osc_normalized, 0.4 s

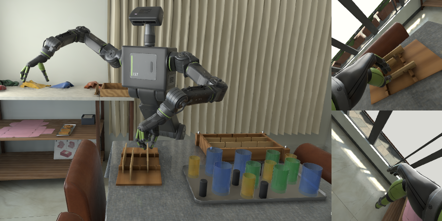R 356 -525 1007, 0 0 -100, 78 -63 0, 96, tips 15 -12 123, 21 106 124, 4 106 125, -13 107 122, -28 104 102. L 556 252 833, 0 0 -100, -44 90 0, 9, tips 15 -35 124, 23 -59 125, 6 -59 125, -10 -40 66, -21 -39 60. Base. Camera 1454 669 1219, -91 -35 -24, -37 93 4

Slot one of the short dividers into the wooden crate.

[0.000, 0.000, 0.000, 0.000, 0.000, 0.000, -1.00, 0.000, 0.000, 0.000, 0.000, 0.000, 0.000, 0.000, 0.000, 0.000, 0.000, 0.000, 0.000, 0.000, 0.000, 0.000, -0.006, 0.005, -0.065, 0.000, 0.000, 0.000, 0.80, 0.000, 0.000, 0.000, 0.000, 0.000, 0.000, 0.000, 0.000, 0.000, 0.000, 0.000, 0.000, 0.000, 0.000, 0.000, 0.000, 0.000, 0.000]
